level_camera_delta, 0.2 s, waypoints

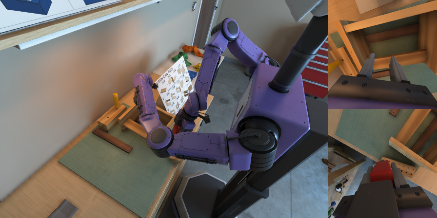R 117 638 488, -25 97 -6, -20 0 98, 46. L -59 692 686, -1 100 9, 56 8 -83, 40. Base. Camera 874, 6 70 71, 100 -9 0

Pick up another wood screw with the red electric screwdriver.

R501499500500501500490 L479510477499461499500 B500500500
